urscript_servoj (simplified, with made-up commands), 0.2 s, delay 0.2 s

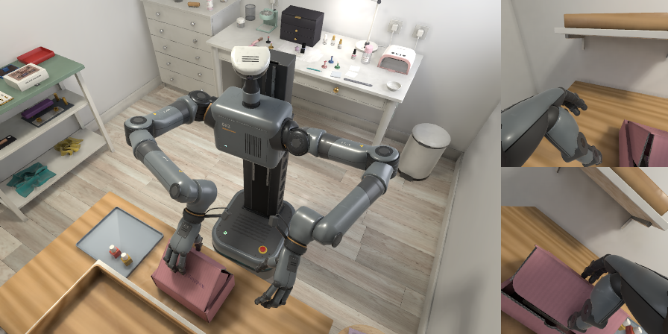R joints 98 35 -73 81 -118 81 -106, 611 68 141, 9 0 -100, 99 -9 9, 70, tips 16 3 124, 27 90 125, 6 91 124, -16 88 121. L joints 30 101 -26 105 -90 40 -112, 598 303 169, 32 -53 -78, -86 -51 -1, 76, tips 16 -1 124, 28 -93 125, 6 -93 124, -17 -93 121. Torso joints 506. Base. Camera 929 439 1047, -60 -30 -74, -45 89 0
right: servoj([1.7069, 0.6123, -1.2826, 1.4168, -2.0587, 1.4058, -1.8548])
right: rq_move(68)
right: set_thumb([0.016, 0.003, 0.124])
right: set_index([0.027, 0.090, 0.125])
right: set_middle([0.006, 0.091, 0.124])
right: set_ring([-0.016, 0.088, 0.121])
left: servoj([0.5306, 1.7610, -0.4497, 1.8342, -1.5715, 0.6959, -1.9481])
left: rq_move(54)
left: set_thumb([0.016, -0.001, 0.124])
left: set_index([0.028, -0.093, 0.125])
left: set_middle([0.006, -0.093, 0.124])
left: set_ring([-0.017, -0.093, 0.121])
set_torso([0.506])
set_base([0.000, 0.000, 0.0000])

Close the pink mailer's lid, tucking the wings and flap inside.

right: servoj([1.7185, 0.6337, -1.3590, 1.5856, -2.2664, 1.3907, -1.6496])
right: rq_move(120)
right: set_thumb([0.016, 0.009, 0.124])
right: set_index([0.027, 0.084, 0.125])
right: set_middle([0.006, 0.087, 0.124])
left: servoj([0.5330, 1.7571, -0.4506, 1.8320, -1.5738, 0.6988, -1.9484])
left: rq_move(52)
left: set_thumb([0.017, -0.001, 0.124])
left: set_index([0.027, -0.093, 0.125])
left: set_ring([-0.017, -0.094, 0.121])
set_base([0.000, 0.000, 0.0001])
